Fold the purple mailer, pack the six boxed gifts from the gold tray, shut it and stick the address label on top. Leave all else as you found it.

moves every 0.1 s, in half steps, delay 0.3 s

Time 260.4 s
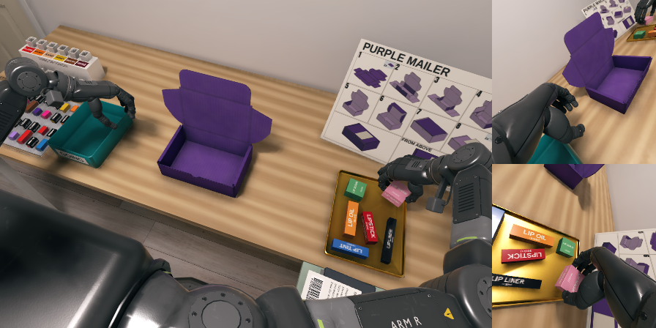C556 R600670342520598500429514569046t516516624i521577625m504577625r488576621l472573609e573606262 L423654386526596490424514436036t515479624i521428625m504428625r488427622l472425609e345645324

hold
R452494506500494498500
R409490513498490498500
R388486513497488496500
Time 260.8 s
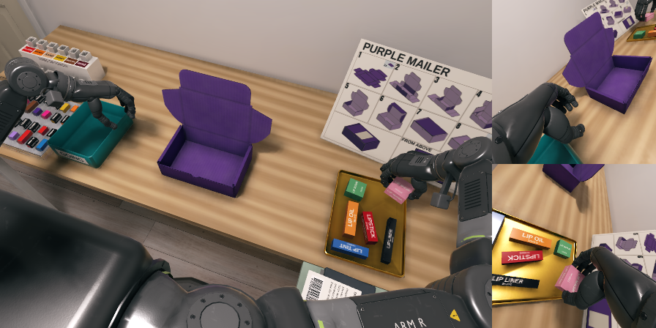C556 R600668342520598500429514569046t516516624i521577625m504577625r488576621l472573609e573604262 L423654386526596490425514436036t515479624i521428625m504428625r488427622l472425609e345645324

R390486513497488496500
R389488515498488498500e501492496
R391490515498490498500
R393488514498488498500
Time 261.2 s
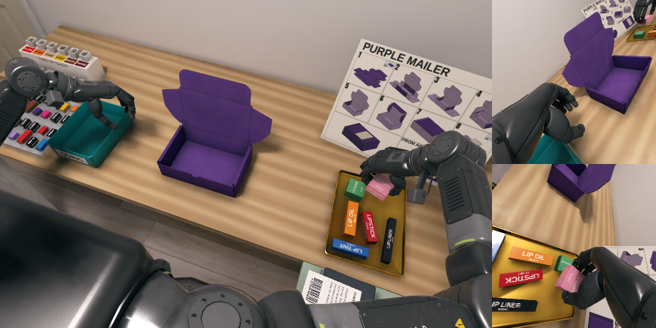C556 R585666344522598500426517565046t516516624i521577625m504577625r488576621l472573609e574604258 L423654386526596490424514436036t515479624i521428625m504428625r488427622l472425609e345645324

R391488515498488498500
R389488515498488498500
R391490515498488498500
R391490515498488498500
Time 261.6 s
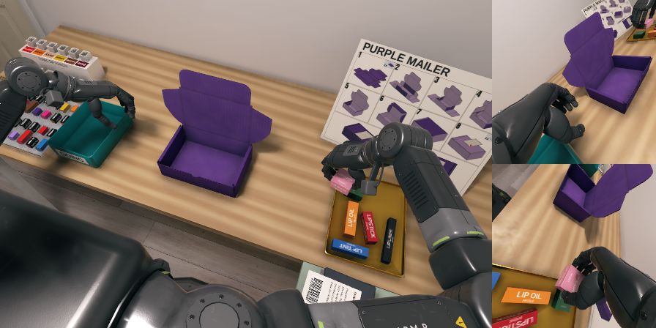C556 R562664346524597500421519558046t516516624i521577625m504577625r488576621l472573609e574603259 L423654386526596490424514436036t515479624i521428625m504428625r488427622l472425609e345645324

R393490514500488498500e488506550
R393488514500488498500
R393488516499488496500
R391492517497490496500
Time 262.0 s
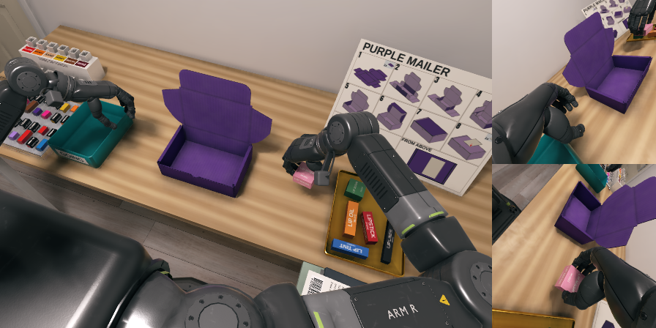C556 R538662349525597500416522550046t516516624i521577625m504577625r488576621l472573609e572606267 L422654386526596490425514436036t515479624i521428625m504428625r488427622l472425609e345645324

R392494519498490498500
R392494523500488498500
R395494524499488496500m501496499r499498500
R403500523499488496500e449506576
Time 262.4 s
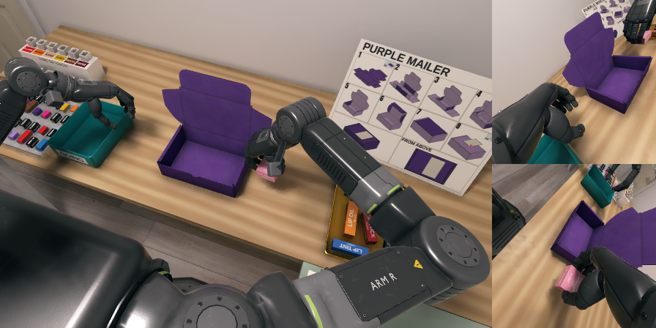C556 R515661353528596502413525542046t516516624i521577625m504577625r488576621l472573609e567608281 L422654386526596490425514436036t515479624i521428625m504428625r488427622l472425609e345645324

R418512517500490498500e452506561
R447538511500494500500
R474564503
R494580499
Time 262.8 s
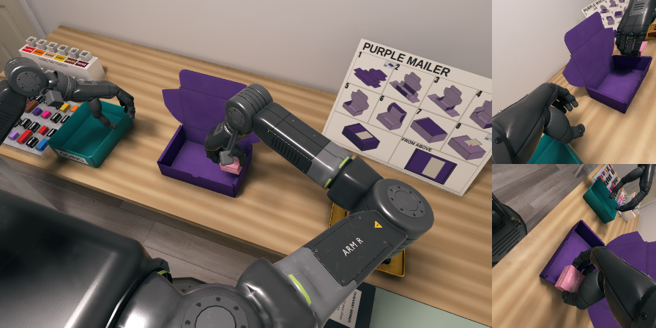C556 R492660358530595503410527534046t516516624i521577625m504577625r487576621l472573609e557610297 L422654386526596490425514436036t515479624i521428625m504428625r488427622l472425609e345645324

R502580498
R502562498
R502540498502500500500t499511499i499494500m500497500
R502518498t500504500i500498500m500499500r500499500
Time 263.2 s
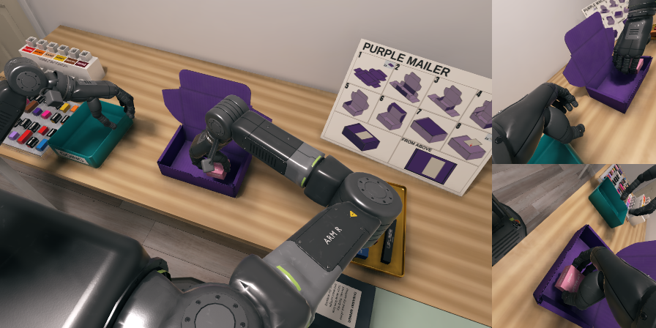C556 R485673359530595503409528532046t516516624i521577625m504577625r487576622l472573609e550617301 L422654386526596490425514436036t515479624i521428625m504428625r488427622l472425609e345645323

R502504498t500499500i500501500m500501500r500501500l500501500
Rm500502500r500502500l500502500
Rt500499500i500503500m500503500r500503500l500503500
Rt500499500i500503500m500503500r500503500l500503500
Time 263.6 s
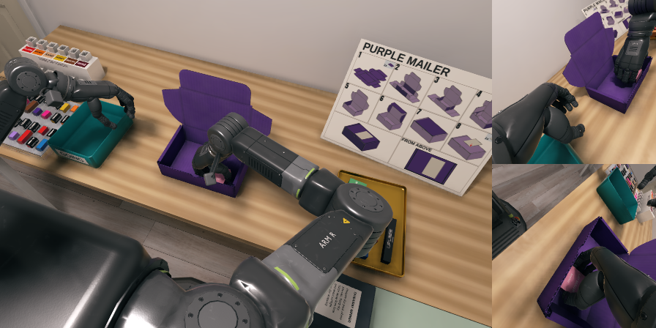C556 R485682359530595504409528532047t515515624i521577626m504577625r487575621l472573609e549621300 L422654386526596490425514436036t515479624i521428625m504428625r488427622l472425609e345645323

Rt500498500r500503500
hold
Ri500502500l500501500
hold
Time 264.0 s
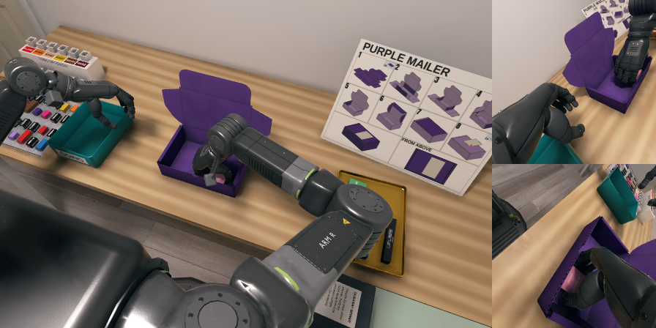C556 R485683359530595504409528532052t515513624i521579625m504580625r487578621l472576609e549621300 L422654386526596490425514436036t515479624i521428625m504428625r488427622l472425609e345645323

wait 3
R502498498
R504500497
hold
hold
R502500498
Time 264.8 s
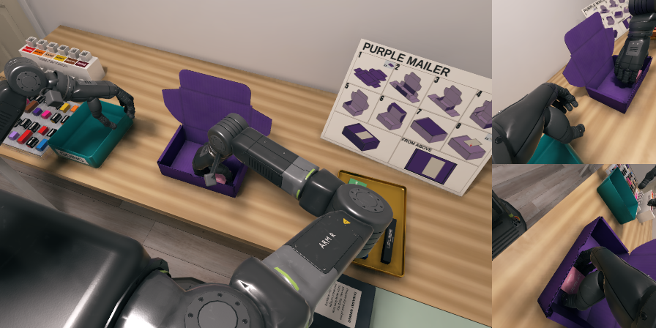C556 R485683359531595504409528532054t515512624i521581625m504581625r487580621l472577609e549621300 L422654386526596490425514436036t515479624i521428625m504428625r488427622l472425609e345645323

R502492498
R502452498i501499500
R502412500i500499500r500502500l500503500
R509404496l500506500
R525422491t500501500r501501500
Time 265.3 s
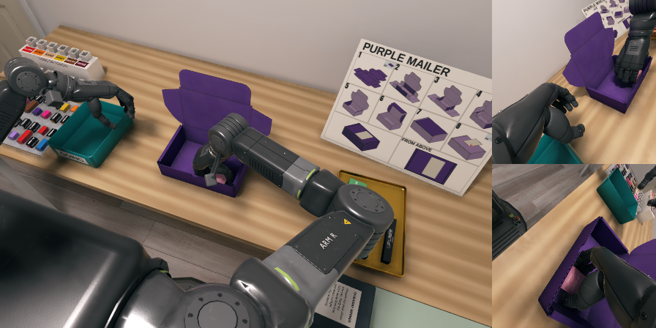C556 R485681359531595504409528532055t515512624i521582625m504581625r487580621l472577609e549621299 L422654386526596490425514436036t515479624i521428625m504428625r488427622l472425609e345645323

R556448484500502502500e540466469
R585474478501504504500t500502500i500499500
R605486474501504506500t500501500l501500500
R609492473501504506500 L502496498
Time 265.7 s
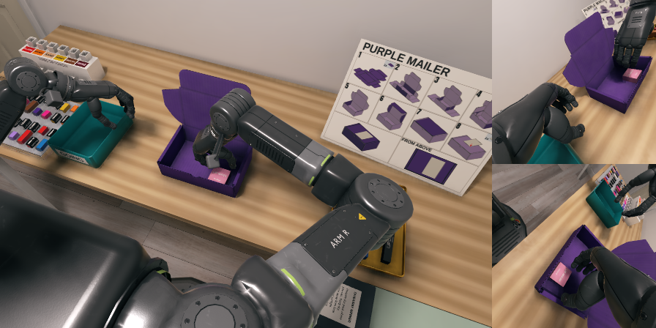C556 R489663358530595504409527532054t515512624i521581625m504581625r487582621l472583609e553613300 L422654386526596490425514436036t515479624i521428625m504428625r488427622l472425609e345645323

R612494477501506504500
R610496481501506504500
R610498487501504506500
R610500489503504504500
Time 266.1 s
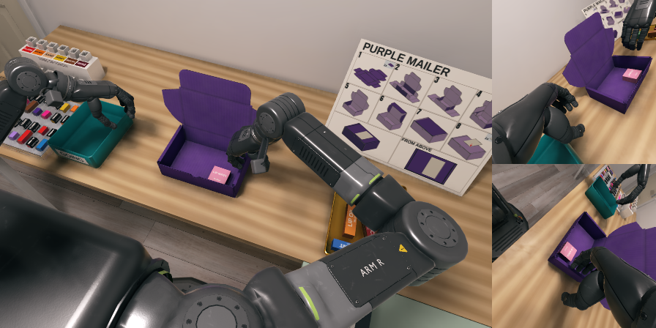C556 R511661353527596504410524535053t515513624i521580625m504581625r488581621l473583609e565609285 L422654386526596490425514436036t515479624i521428625m504428625r488427622l472425609e345645324

R612500491503504504500e516482452
R611500491501504504500e513482463
R611500491501504504500
R609500491503504504500
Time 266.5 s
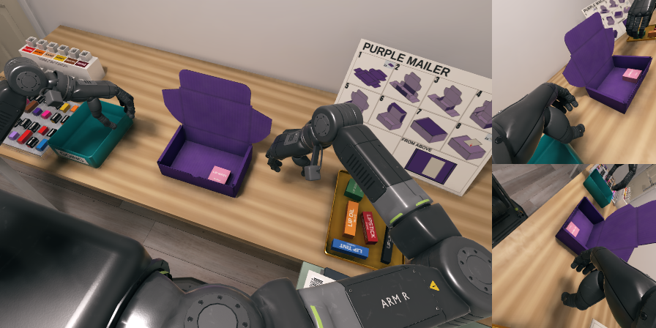C556 R535661351524597505410520539053t515513624i521580625m504581625r488581621l473583609e571606271 L422654386526596490425514436036t515479624i521428625m504428625r488427622l472425609e345645324

R611504491503506504500
R606514490501504504500
R596536492500502502500
R576554494
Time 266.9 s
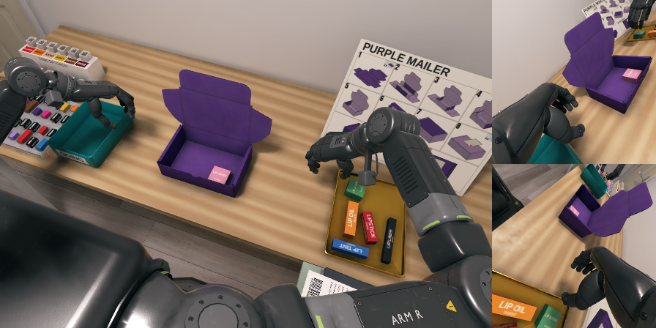C556 R559661350520598506411516542053t515513624i521580625m504581625r488581621l473583609e573604264 L422654386526596490425514436036t515479624i521428625m504428625r488427622l472425609e345645324

R546540496
hold
hold
hold
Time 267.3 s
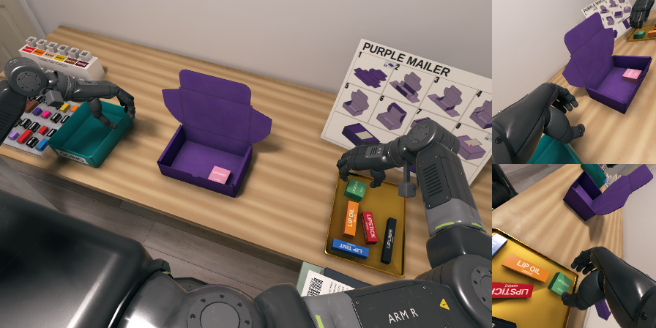C556 R578670348518598506411514544053t515513624i521580625m504581625r488581621l473583609e572606265 L423654386526596490425514436036t515479624i521428625m504428625r488427622l472425609e345645324

R498498498
hold
R498500500
hold
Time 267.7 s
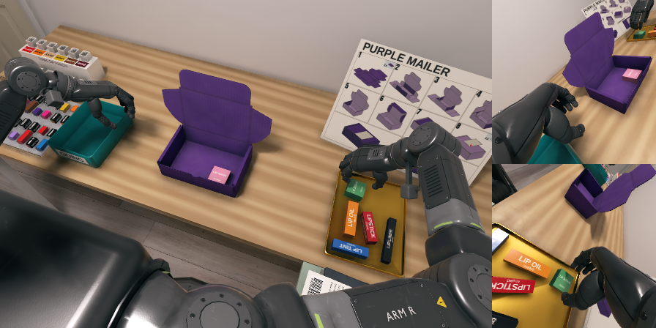C556 R579670349519598506411514543053t515513624i521580625m504581625r488581621l473583609e572607266 L422654386526596490425514436036t515479624i521428625m504428625r488427622l472425609e345645324

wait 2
R498522500500502500500
R498548500
R498556498e493516508
R500546498
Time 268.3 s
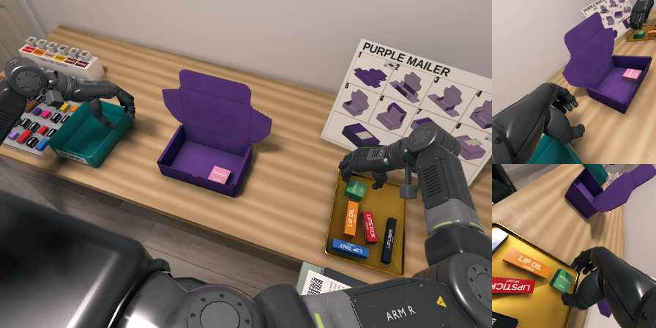C556 R579670349519598506411515543053t515513624i521580625m504581625r488581621l473583609e572607266 L422654386526596490425514436036t515479624i521428625m504428625r488427622l472425609e345645324

R500526500
hold
hold
Rt500503500i500497500m500497500r500497500l500498500
